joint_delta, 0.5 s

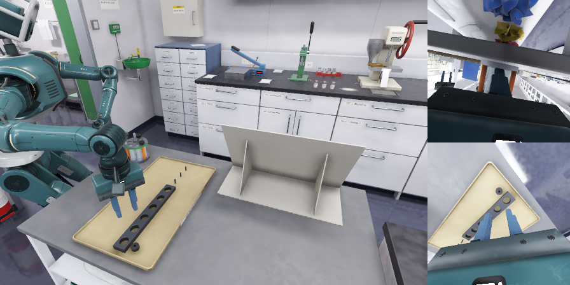R joints 84 88 -85 61 -89 89 -130, 341 -685 136, -1 1 -100, -97 -24 0, 31. L joints 82 -3 -133 103 -19 -54 -59, 376 -175 25, 53 -75 -39, 82 57 1, 0. Torso joints 379. Base. Camera 388 -1202 592, 33 81 -49, 92 -38 -2

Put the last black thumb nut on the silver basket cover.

R467451360388604359262500 L497495494490514513499501 B500500500
